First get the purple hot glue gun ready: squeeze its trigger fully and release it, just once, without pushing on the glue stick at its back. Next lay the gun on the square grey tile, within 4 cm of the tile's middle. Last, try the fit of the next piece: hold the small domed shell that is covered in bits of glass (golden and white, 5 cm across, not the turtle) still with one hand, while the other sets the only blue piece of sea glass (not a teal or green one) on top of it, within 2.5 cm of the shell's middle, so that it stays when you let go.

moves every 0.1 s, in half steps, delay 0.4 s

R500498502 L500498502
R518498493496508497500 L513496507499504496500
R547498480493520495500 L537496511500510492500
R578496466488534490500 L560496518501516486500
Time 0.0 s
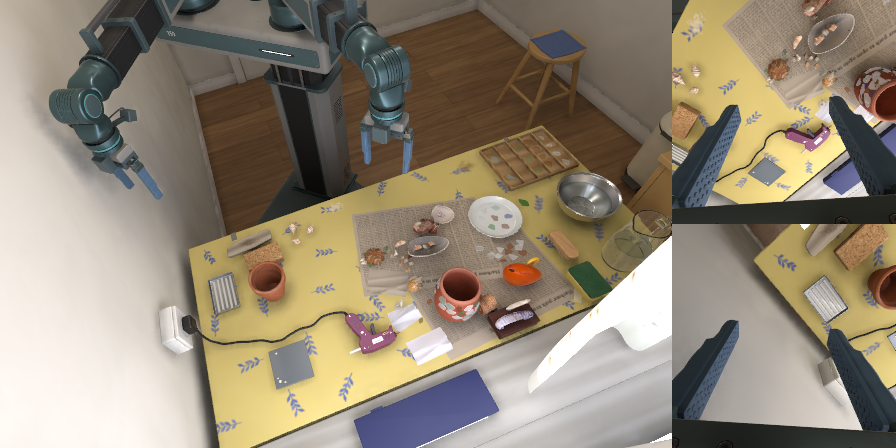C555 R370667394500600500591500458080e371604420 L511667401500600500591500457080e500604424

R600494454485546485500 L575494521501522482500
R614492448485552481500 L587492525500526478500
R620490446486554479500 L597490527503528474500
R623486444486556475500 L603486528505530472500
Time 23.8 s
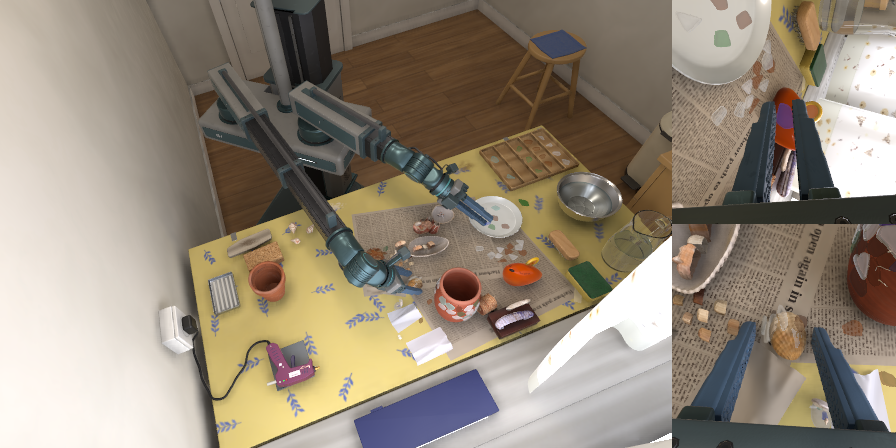C555 R530754371556580522537500407051e481704378 L582734403575548454554416499014e517704450

R500496502500500500497 L476496485439474555500
L476496487440476556500
R498496500500500500497 L474496487444476559500
L474496487445476563500
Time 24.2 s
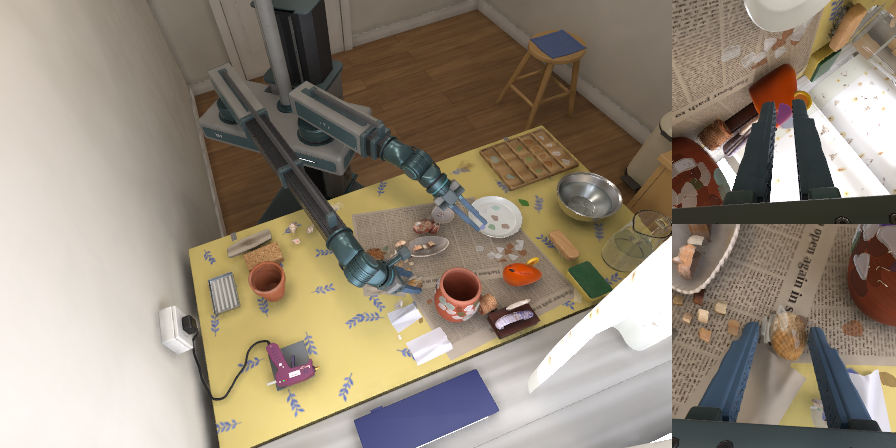C555 R530754371556580523537500407045e481704378 L576734399567548444574450545014e517704453

R500496502498500500497 L474498487447476563500
R500496502 L472496487449476566500
R500496502500500500500 L472496488453476566500
L472496488454476569500
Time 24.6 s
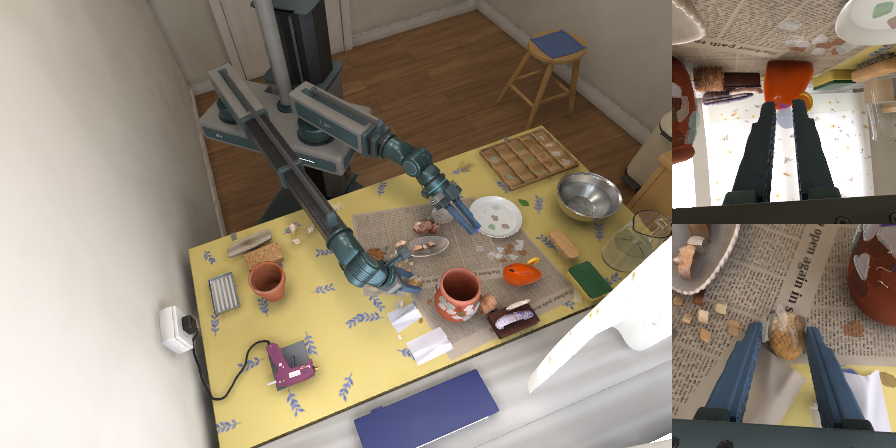C555 R530754371556580523537500407039e481704378 L571734396558548434572507569014e517704455

L470498488458478571500
L468496488461478574500
L466496487463478574500
L466496487467478575500
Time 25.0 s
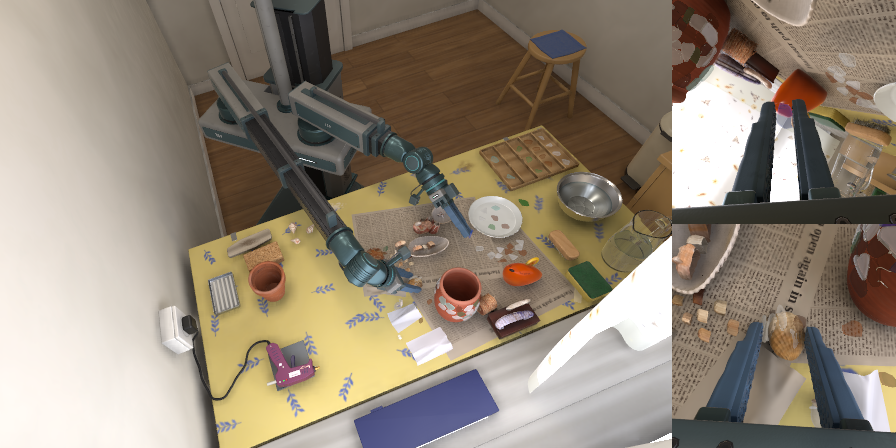C555 R530754371556580522537500407038e481704378 L566734393548548426542561567014e517704457

L464496487470480580500
L462496487474482581500
L460498486478480581500
L458500486485480581500
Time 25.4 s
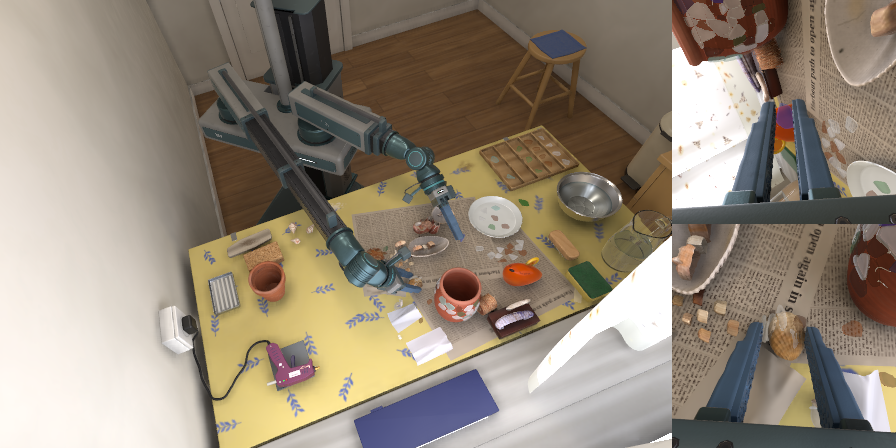C555 R530754371556580522537500407038e481704378 L559734390535548420491587548014e519704458

L454502485491482580500
L454504485496484575500
L454508483501486567500
L455512481507486560500
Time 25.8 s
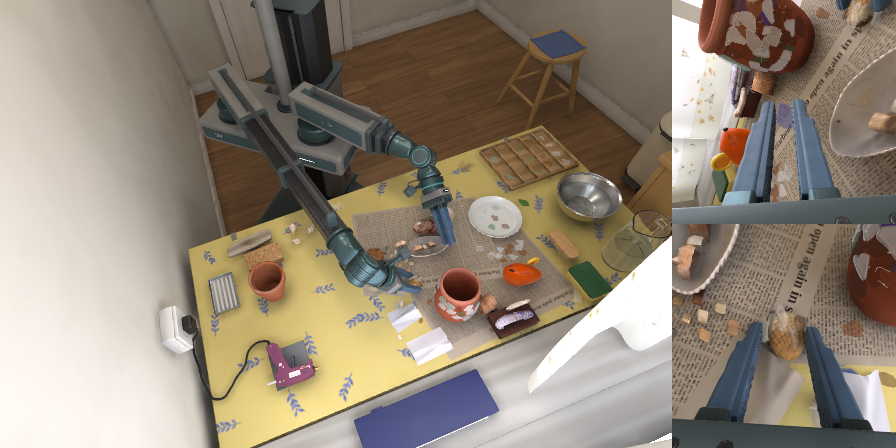C555 R530754371556580522537500407038e481704378 L552734387519549415436572527014e521704458

L455518481511488547500
L455522479516490536500
L461524482516494521500
L470522486515496507500
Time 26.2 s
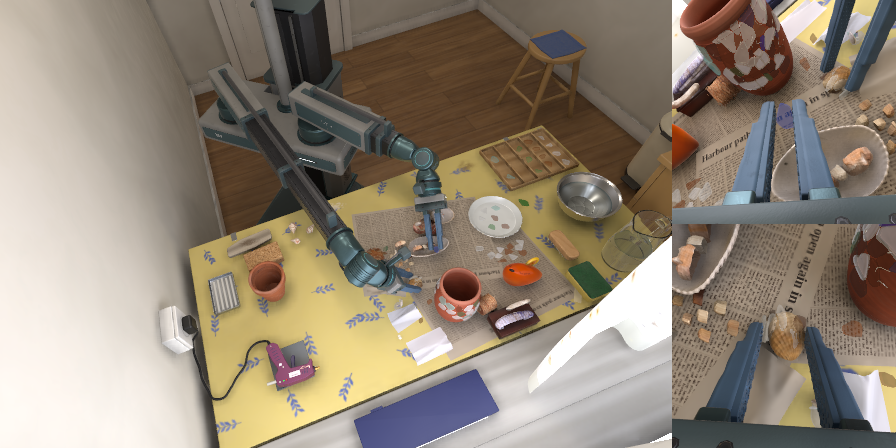C555 R530754371556580522537500407038e481704378 L542736384502551414405529515014e522704455

L483512493
L494502499504500499500
L500498502
hold
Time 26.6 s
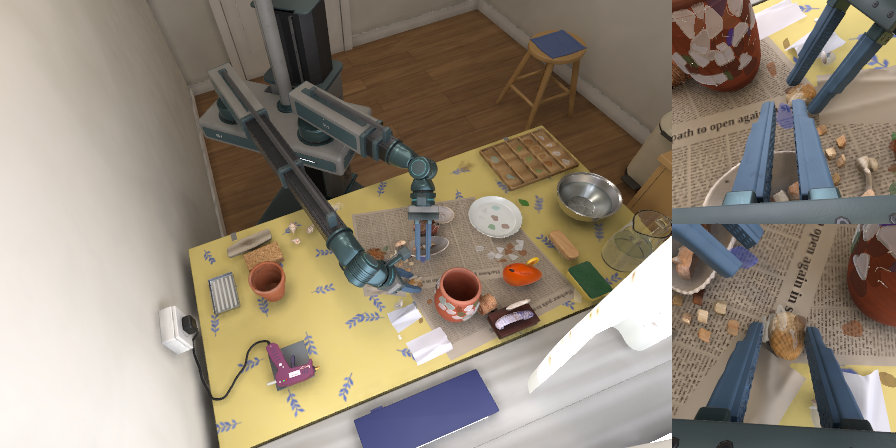C555 R530754371556580522537500407038e481704378 L533741379493559420400501509014e520704448

hold
hold
L495500485502498500500
L492504466504496501500
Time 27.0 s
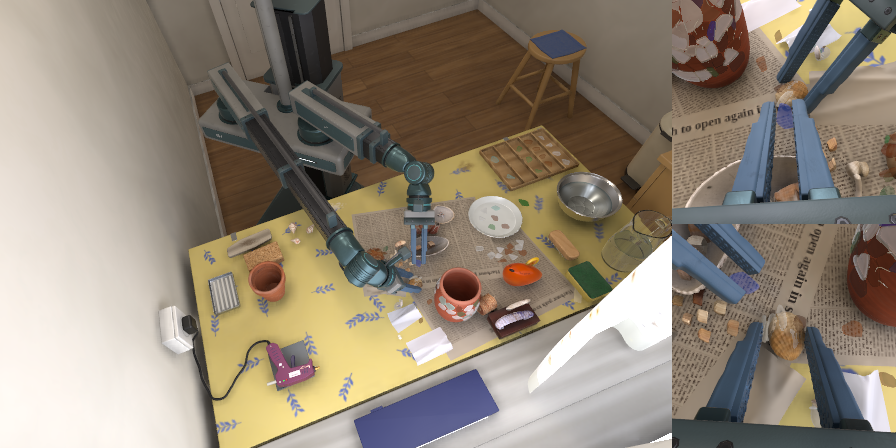C555 R530754371556580522537500407038e481704378 L531743378494563423400501509014e518704446

L492508456508496500500
L492512458508496500500
L493514470511498498500
L497514483511498498500
L497510493508500500500
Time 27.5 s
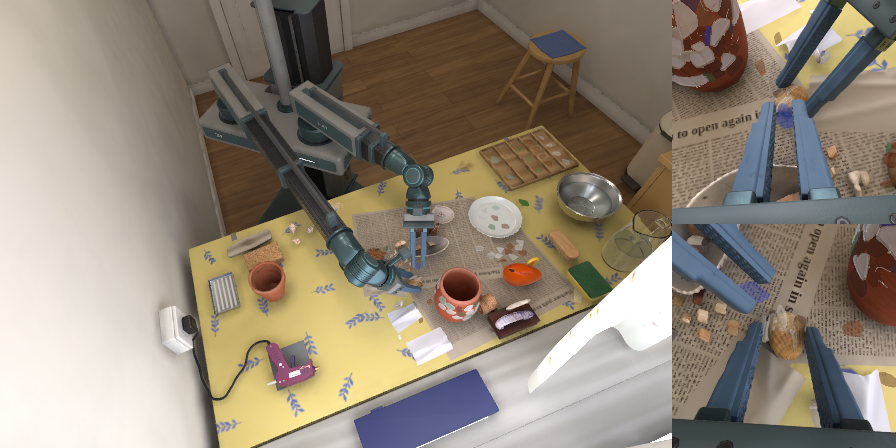C555 R530754371556580522537500407038e481704378 L530744375495564424400500507014e517704442

L498506498506500501510
L498502502504500501505
hold
hold
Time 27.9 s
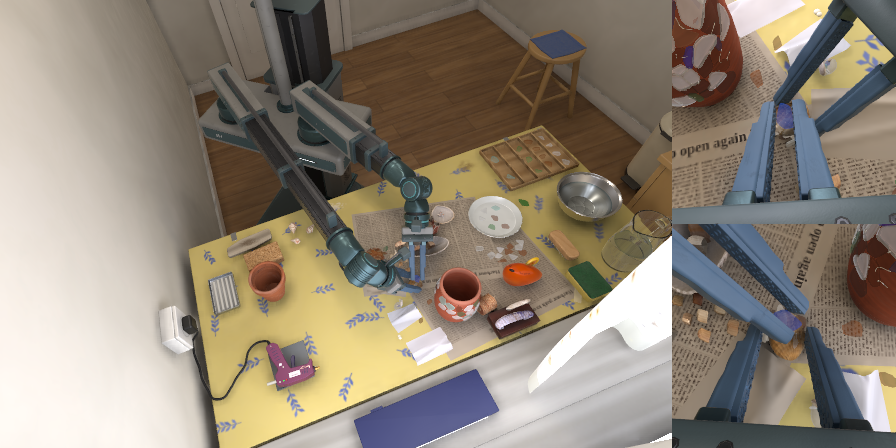C555 R530754371556580522537500407038e481704378 L529748368497570428400501505014e516704434

hold
hold
L500494502498500500500
L499486504494500499500
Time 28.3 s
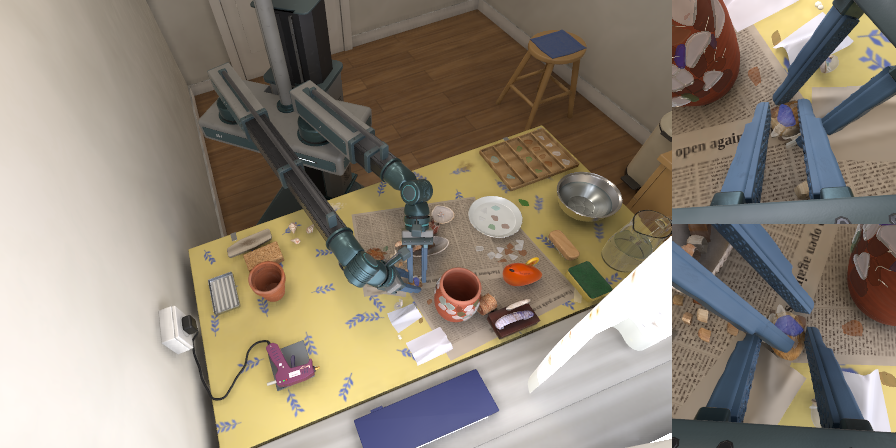C555 R530754371556580522537500407038e481704378 L529749368497572431400500505024e517704432

L500478508488500500500
L501468516484500501500
L501462525479500502500
L500458535477500502500
L499462536480500500500
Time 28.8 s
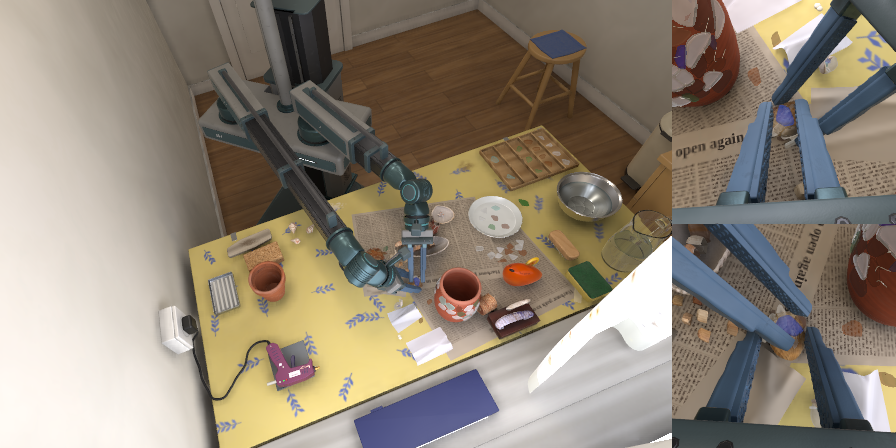C555 R530754371556580522537500407038e481704378 L529748368497571429400501505019e516704433

L499474524488500500500
hold
hold
hold
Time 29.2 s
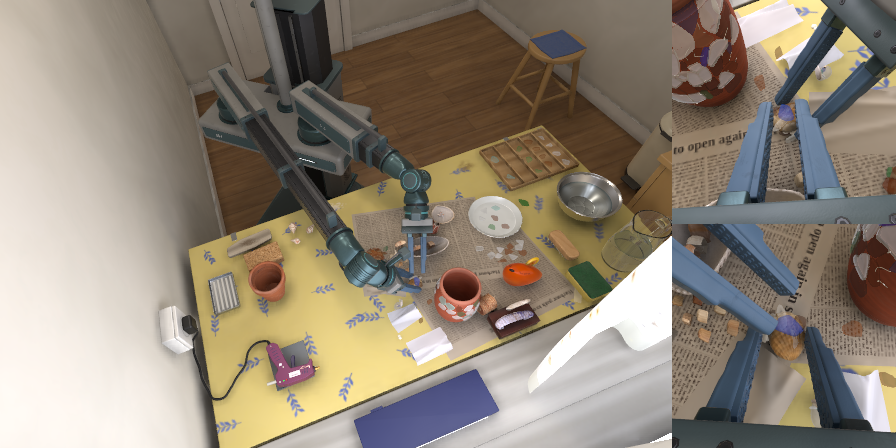C555 R530754371556580522537500407038e481704378 L529742372496561421400500505019e516704442

R498496502500500500519
hold
hold
R500496502
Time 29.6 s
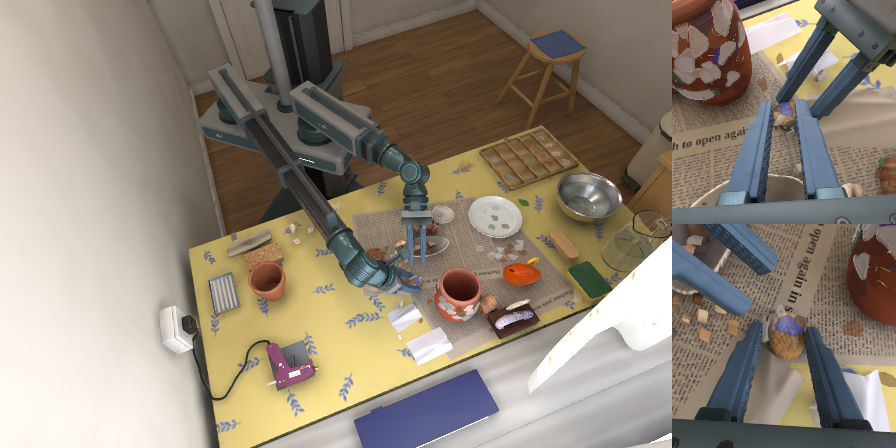C555 R530754371556580522537500407038e481704378 L529739375496556417400500505019e515704446

hold
hold
R500494502 L499494504500500500531
R498488500501500494500 L504492509498500500500
R498482500504500491500 L511490516496500499500
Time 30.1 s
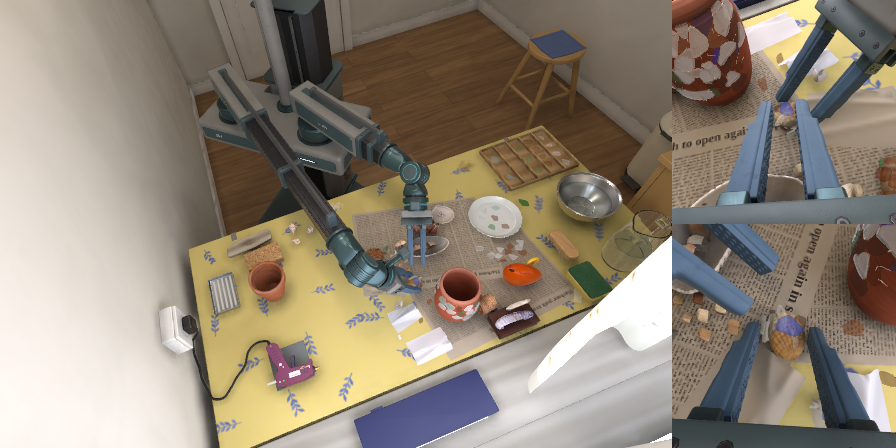C555 R530754371556580523537500407050e481704378 L529739375496556417400500505019e515704446

R496472499507500485500 L515490519
R492466498508500481500 L516490521496500499500
R483458495508500477500 L515490519496500501500
R477454492509500475500 L513488519496500501500
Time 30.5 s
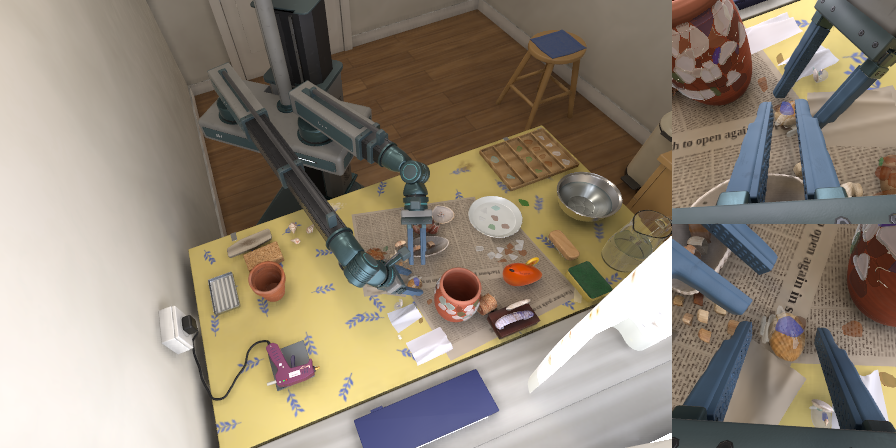C555 R530753371557579523537500407057e480704378 L530739376496556417400500505019e516704447

R470454488508500477500 L511490516
R464458487508500479500 L510492514498500500500
R463464489507500483500 L508492512498500500500
R467470490505500487500 L506492511498500500500
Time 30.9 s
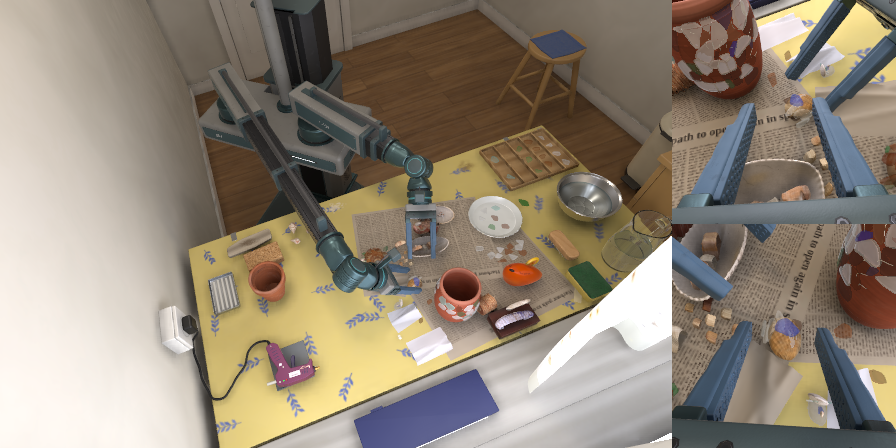C555 R529748370567570527537500407057e473704375 L533738380496554416400500505050e518704451

R481480494 L505494507
R492490498501500496500
L500496502
hold
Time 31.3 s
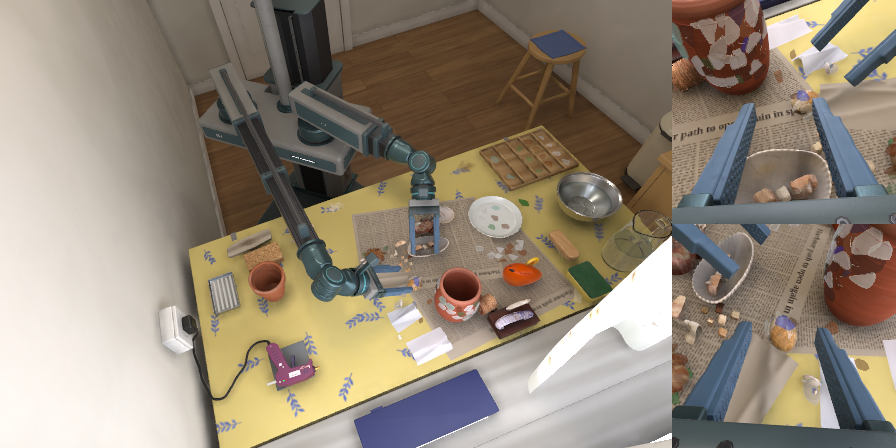C555 R522740367576557530537500407057e462704370 L536736382495552415400500505050e520704453

hold
hold
hold
hold
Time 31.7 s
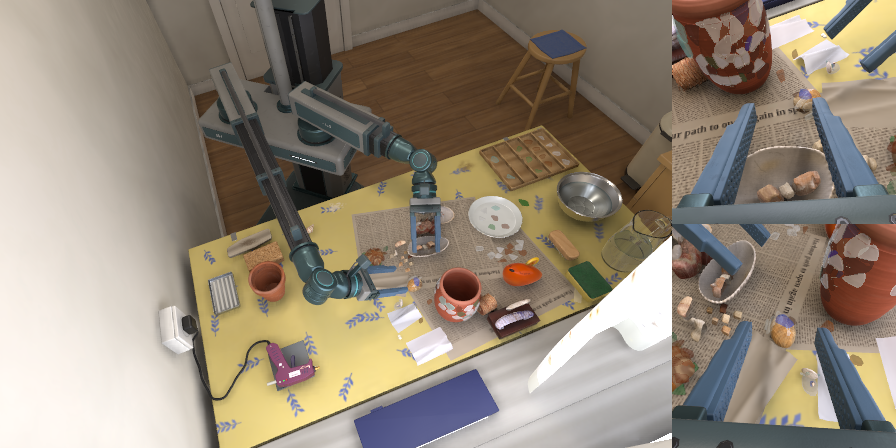C555 R519738366578554531537500407057e459704369 L536736383495551414400500505050e520704454

hold
hold
hold
hold
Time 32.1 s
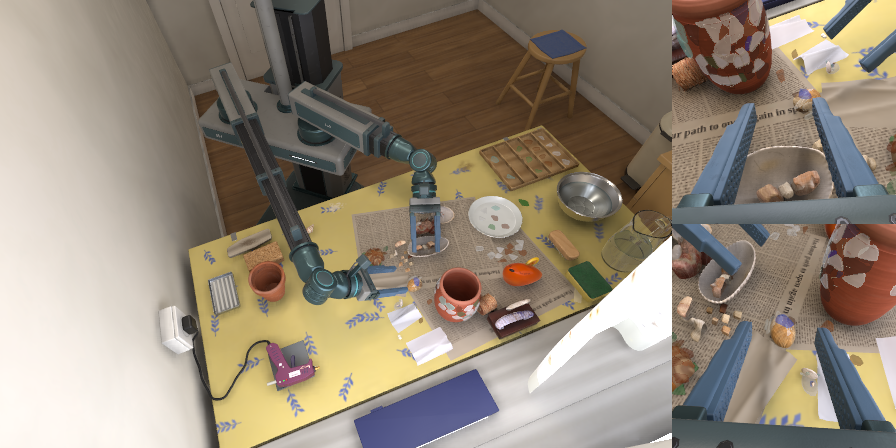C555 R519738366578554531537500407057e459704369 L536736383496551414400500505050e520704454

hold
hold
hold
hold
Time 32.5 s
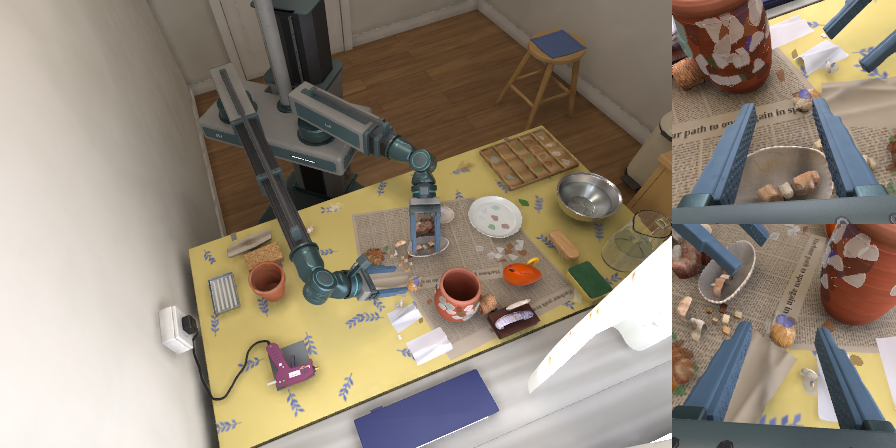C555 R519738366578554531537500407057e459704369 L536736383496551414400500505050e520704454

done
